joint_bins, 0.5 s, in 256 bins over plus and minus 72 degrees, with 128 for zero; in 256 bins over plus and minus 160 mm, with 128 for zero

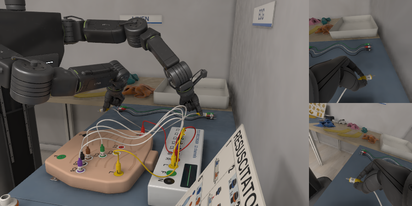R joints 71 5 -91 89 104 -64 -16, 315 143 103, -41 -17 -90, -21 97 -9, 2, tips 14 29 104, 13 50 106, 6 38 54, -8 35 48, -18 35 44. L joints 94 21 -127 60 -100 79 3, 655 285 97, 54 11 -83, 56 -78 26, 2, tips 13 -29 104, 13 -49 106, 6 -38 54, -8 -36 48, -18 -35 44. Torso joints 731. Base. Camera 929 -624 431, -44 85 -30, 89 46 0

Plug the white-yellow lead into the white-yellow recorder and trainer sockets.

149 146 117 156 94 140 157 0 128 129 128 128 127 128 128 128 128 128 129 127 128 128 128 134 135 132 127 176 126 141 0 128 127 128 128 130 128 128 128 127 128 128 128 128 127 127 126 128 128 128
